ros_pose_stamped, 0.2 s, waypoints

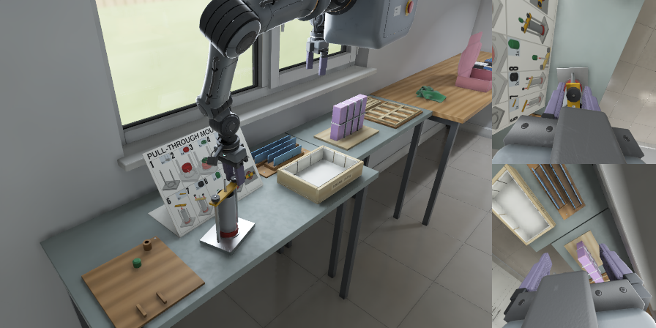R 289 -224 375, 0 0 -100, 86 -50 0, 94. L 199 421 185, -1 -16 -99, -100 5 0, 36. Base. Camera -438 1136 799, 55 -66 -51, -78 -63 -2
right_pose: {position: {x: 0.2892, y: -0.2238, z: 0.3749}, orientation: {x: 0.867, y: 0.498, z: 0.001, w: 0.000}}
right_gripper: {position: 0.0940}
left_pose: {position: {x: 0.1995, y: 0.4206, z: 0.1851}, orientation: {x: 0.687, y: -0.722, z: 0.056, w: 0.060}}
left_gripper: {position: 0.0360}
base: {forward: 0.0000, left: 0.0000, turn_left: 0.000}

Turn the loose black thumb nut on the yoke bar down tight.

right_pose: {position: {x: 0.2895, y: -0.2237, z: 0.3749}, orientation: {x: 0.867, y: 0.498, z: 0.001, w: 0.001}}
left_pose: {position: {x: 0.2008, y: 0.4207, z: 0.1850}, orientation: {x: 0.841, y: -0.534, z: 0.069, w: 0.045}}
